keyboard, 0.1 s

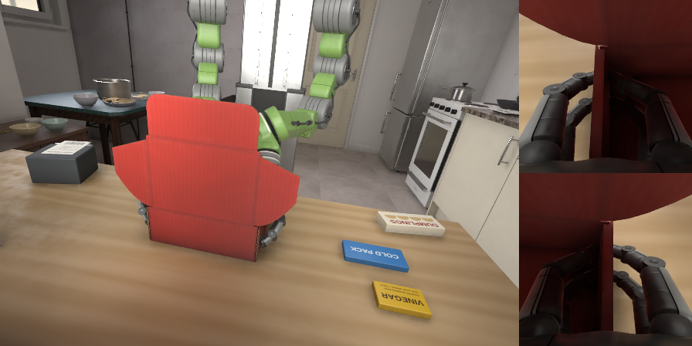R -184 325 460, -21 74 -64, -98 -14 16, 5, tips 19 -12 145, 18 8 145, -18 4 144, -18 -17 143. L 26 324 421, -4 72 -69, -98 12 19, 5, tips 19 9 144, 18 -12 146, -18 -9 145, -18 12 141. Base. Camera 1103, 3 40 92, 100 -9 0

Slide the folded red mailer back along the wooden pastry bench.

R> thumb 0 -1 0 L> thumb 0 1 0
